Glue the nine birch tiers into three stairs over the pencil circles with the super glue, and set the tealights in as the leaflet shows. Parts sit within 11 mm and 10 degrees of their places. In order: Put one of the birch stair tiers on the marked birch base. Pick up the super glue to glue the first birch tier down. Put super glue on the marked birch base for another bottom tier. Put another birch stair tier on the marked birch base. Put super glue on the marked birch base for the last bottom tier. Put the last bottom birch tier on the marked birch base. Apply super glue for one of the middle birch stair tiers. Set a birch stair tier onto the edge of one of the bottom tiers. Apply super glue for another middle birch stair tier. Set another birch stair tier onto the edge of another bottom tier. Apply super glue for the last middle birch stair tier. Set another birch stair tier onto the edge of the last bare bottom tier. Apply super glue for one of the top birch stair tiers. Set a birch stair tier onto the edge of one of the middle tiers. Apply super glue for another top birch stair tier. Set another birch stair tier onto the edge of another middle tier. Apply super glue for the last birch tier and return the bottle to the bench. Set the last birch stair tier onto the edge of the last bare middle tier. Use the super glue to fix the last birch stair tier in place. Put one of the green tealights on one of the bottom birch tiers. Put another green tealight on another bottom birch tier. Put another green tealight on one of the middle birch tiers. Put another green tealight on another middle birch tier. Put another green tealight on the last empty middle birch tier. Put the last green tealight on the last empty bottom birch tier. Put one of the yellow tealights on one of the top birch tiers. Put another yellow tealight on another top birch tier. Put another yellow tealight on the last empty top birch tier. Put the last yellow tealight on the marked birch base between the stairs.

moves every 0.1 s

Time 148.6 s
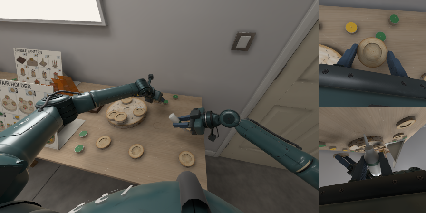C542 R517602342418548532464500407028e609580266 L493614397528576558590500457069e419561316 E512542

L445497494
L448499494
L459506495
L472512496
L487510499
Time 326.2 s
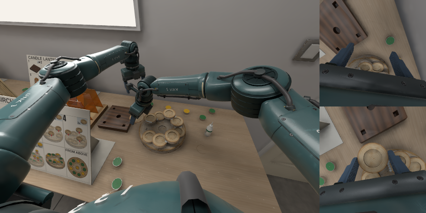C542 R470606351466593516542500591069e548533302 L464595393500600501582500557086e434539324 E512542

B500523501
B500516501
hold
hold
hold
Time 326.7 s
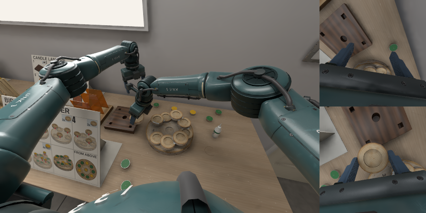C542 R470606351466593516542500591069e549533302 L464595393500600500582500557086e435539324 E512542

hold
hold
hold
hold
hold
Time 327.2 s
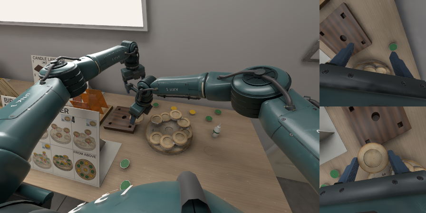C542 R470606351466593516542500591069e548533302 L464595393500600500582500557086e435539324 E512542

Le500495501
Le500490501
Re500500500 Le501487500
Le502486500
Le502489500
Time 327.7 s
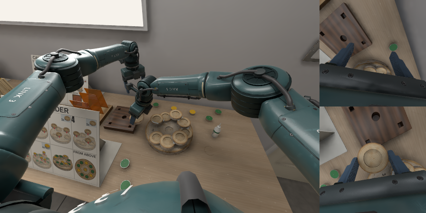C542 R470605351466593516542500591069e548533302 L463595393500600501582500557086e435534324 E512542

Le503488500
Le504486499
Le505487499
L500500500e506487499
Le506489499
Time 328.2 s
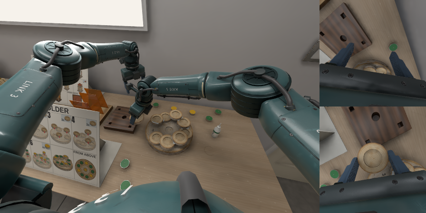C542 R470606351466593516542500591069e548533302 L464595393500600501582500557086e437528323 E512542

Le506490499
hold
hold
hold
R510491503500502500500
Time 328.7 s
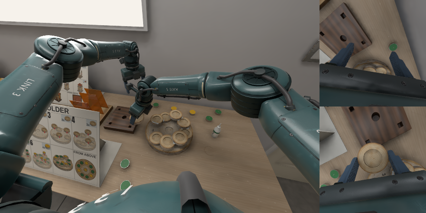C542 R470606351466593516543500590069e548533302 L464595393500600501582500557086e439526323 E512542

R521481505500504500500
R532470509500506500500
R538465510499508499500
R541461512499508499500
R542461512499508499500 L501499498500499501500
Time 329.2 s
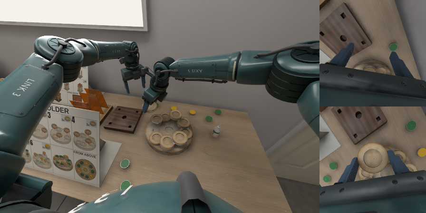C542 R488589356469593519553500585069e562522301 L464595393500600501582500557086e439526323 E512542

R542461512500509500500 L507494486499494505500
R543461512500509500500 L515488473499489509500e493483496
R542461510500508500500 L527485466499490509500e497483496
R542461511500508500500 L537486468498495506484
R542461512500508500500 L546494479497506498500
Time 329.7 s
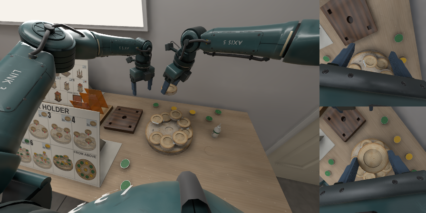C542 R510568362472593524566500575069e577512296 L477589380489599498575510566077e439519322 E512542

R543461512500509500500 L551502492497516491500
R542461512500509500500 L547508504499522486500
R540463512500508500500 L540509511500523485500
R536466511500507500500 L535510514502523484500
R530472509500506500500 L534510514504523484500
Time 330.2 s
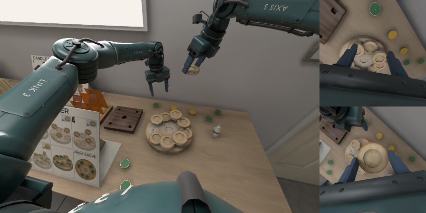C542 R531549368475593528576501565069e585505291 L499593384513599498594489532070e449527324 E512542

R521481505500504499500 L532508513507523483500
R512488503500503499500 L532506511509522483500
R505495502 L531504508511520483500
L531503505513519483500
R500501500 L530501502515517482500
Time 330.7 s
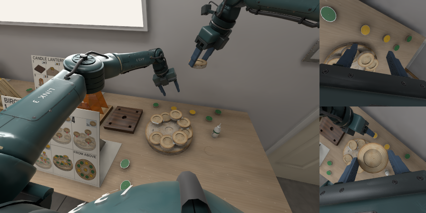C542 R536544370477593529578500562069e586504289 L515596388542591506591459490070e450535324 E512542

L529498500517515482500
L528495496519513483500
L527493493520512483500
L526492490521510483500
L525490489521508484500
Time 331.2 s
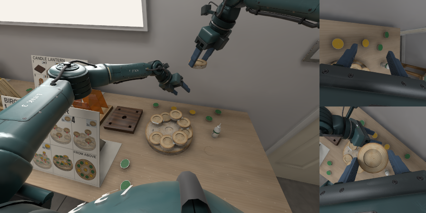C542 R536545370477593529578500562069e586504289 L530593385569569523570445454070e438541324 E512542

L524488486522506484500
L523486485522504484500
L519488485520503486500e491500499
L517488486517502488500
L516489485515501488500
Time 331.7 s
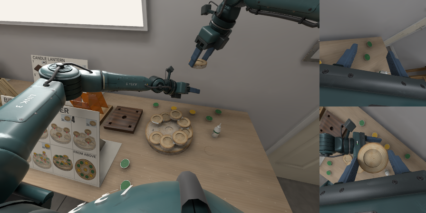C542 R536544370477593529578500562069e586503289 L541586378584539537553452431070e433541323 E512542

L518488481517500488500e526457502
L518486479521499488500e527472501
L520487475524496488500e521498501
L524488468525494489500e517522502
L528492462522491492500e523527502
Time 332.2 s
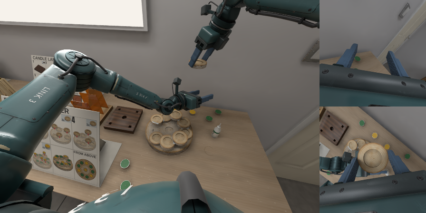C542 R536545370477593529578500562069e586504289 L553580364586504550550472418070e444533324 E512542

L529498457518488497500e535519499
Re500497498 L527507455511486503500e544511496
L524516455504484509500e549507492
L520524458499481513500e553512487
L517532459495479515500
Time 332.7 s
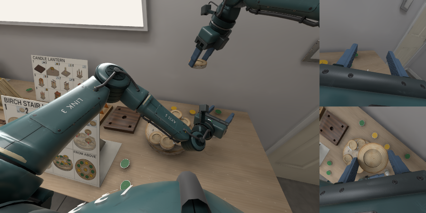C542 R536544370477593529578500562069e585503289 L565585343571505570570488430070e466540322 E512542

L512540466494479515500e544537479
L507548475495480513500e532556475
L501553489497484509500e517564474
L495554501499490505500e503557477
L492545510500495502500e494543484
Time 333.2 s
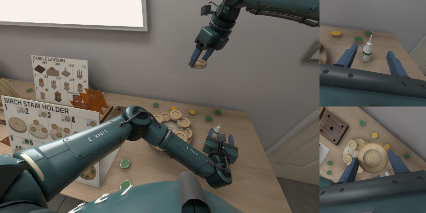C542 R536545370477593529578500562069e585503289 L567613334542522588590500456070e480567310 E512542

L493533511e492527490
L496519508
L498507503
hold
hold
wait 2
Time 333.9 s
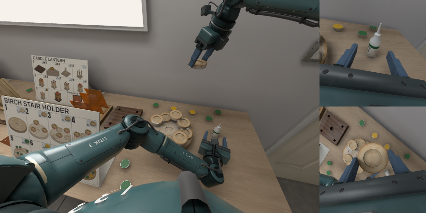C542 R536545370477593529578500562069e585503289 L566620336542522588590500457070e478574307 E512542

L507502508
L513504516
L513505518
L510505516
L508504515
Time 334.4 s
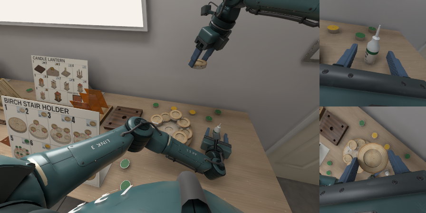C542 R536545370477593529578500562069e585503289 L570622343542522588590500457070e482574305 E512542

L507503514
L504502509
hold
hold
L500500500500500500460
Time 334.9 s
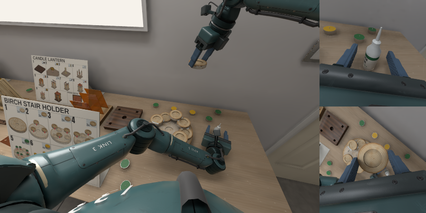C542 R536545370477593529578500562069e585503289 L572623347542523588590500457070e483574303 E512542

L500500500500500500460
L500500500500500500460
L500500500500500500460
L500500500500500500460
L500500500500500500462
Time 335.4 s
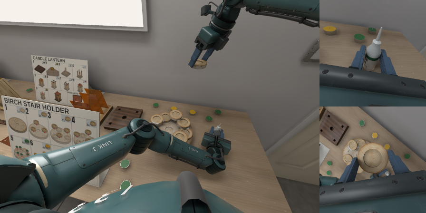C542 R536545370477593529578500562069e585503289 L572623347542522588590500457030e483574303 E512542

hold
hold
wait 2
L497484498500500499500
L495467499499500497500
L496457509496501491500
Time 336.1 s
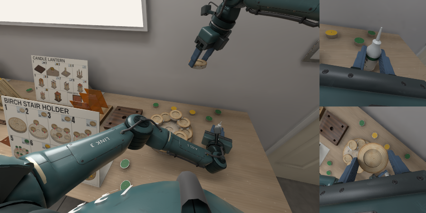C542 R536545370477593529578500562069e585503289 L571616347543522588590498457029e481572307 E512542

L499457521493502485500
L505465532491503479500
L509477538490504476500
L511487542489504475500
L512493542488505476500
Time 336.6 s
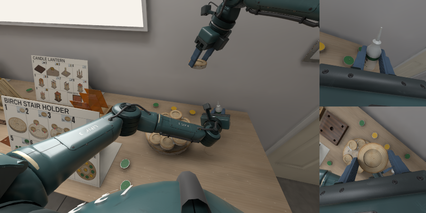C542 R536545370477593529578500562069e585503289 L573601361553519583582464455029e473567313 E512542

L512497540487505477500
L511498537484506478500
L507500531481507480500
L503501525479507483500
L500502518477508487500
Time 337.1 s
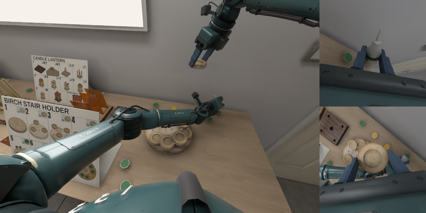C542 R536545370477593529578500562069e585503289 L577600381569517570553422467029e475569311 E512542

L497502511476508490500
L494502504476509494500
L491502498475510496500
L488501494474510498500
L485502490474510500500
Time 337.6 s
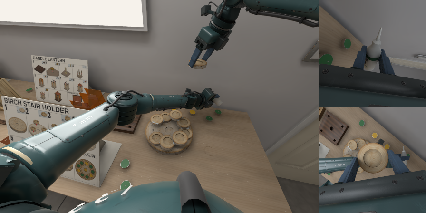C542 R536545370477593529578500562069e585503289 L574601383582534546539408498029e471556318 E512542

L483502486475511502500
L482502483475511503500
L480501481474510503500
L478500479474510503500
L475498478474509503500e488492505
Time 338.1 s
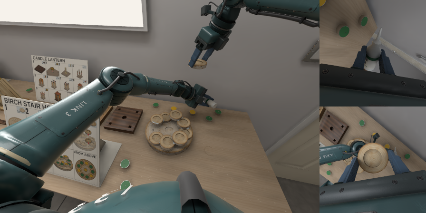C542 R536545370477593529578500562069e585503289 L565601375586549514543415530029e467542321 E512542

L472497478474508503500e484496505
L467497477473506504500e478497506
L463496476473504506500e475492506
L458494476473501508500e466489506
L454493476475498509500e462484505
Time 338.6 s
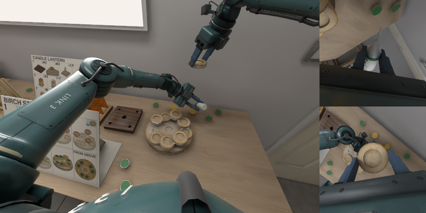C542 R536544370477593529578500562069e585503289 L549599363582553481552440561029e455537324 E512542

L450493477477495511500e455481502
L448493478479493512500e454479499
L447496479481491513500e451485496
L447501480482490514500e453489493
L453515483484491513500e463500493
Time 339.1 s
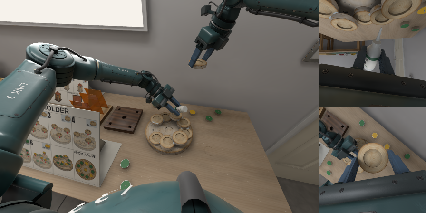C542 R536545370477593529578500562069e585503289 L520596350574560469549484586029e430528322 E512542

L461527487487492511500e473511495
L477532493492495507500e486519498
L492528498e498520501
L500517500
hold
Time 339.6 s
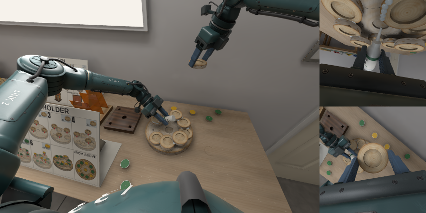C542 R536545370477593529578500562069e585503289 L509609346570563466543501590029e423536321 E512542

hold
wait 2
L500501500
L499503500
L499504500
L499503501
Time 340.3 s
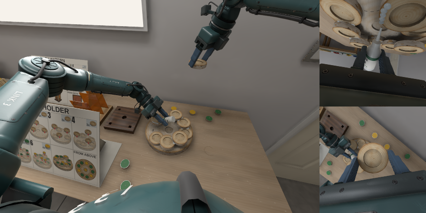C542 R536545370477593529578500562069e585503289 L509610346570563467543500590029e423536321 E512542

L500503501
L500503500
L500503500
L500502500
L500502500
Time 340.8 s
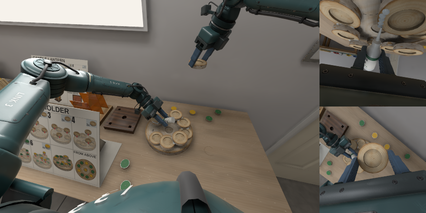C542 R536545370477593529578500562069e585503289 L509612347570563467543500590029e424537321 E512542

hold
L500501500
L500501500
L500502500
L500500500
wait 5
L497500500
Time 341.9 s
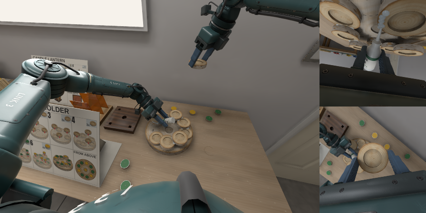C542 R536545370477593529578500562069e585503289 L509612347570563467543500590029e424538321 E512542

L493500501
L491500502
L491500502
L491500502
L491500503
